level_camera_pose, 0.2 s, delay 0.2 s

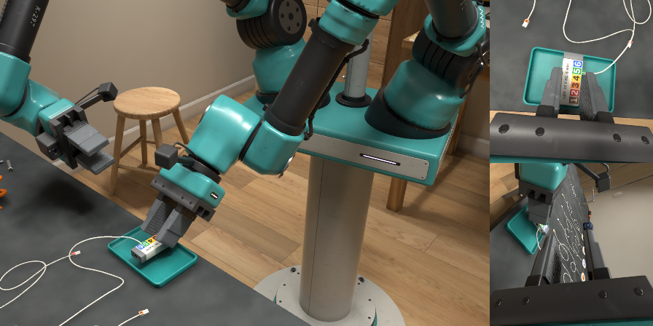R -227 382 648, 75 13 -65, -3 -97 -24, 30. L -125 468 566, -53 64 -56, -73 0 68, 24. Camera 1330, 0 52 85, 100 0 0
R443595412575513435497403476030 L469617391447564444427500568024

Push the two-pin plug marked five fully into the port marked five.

L469618391447564444427500568000
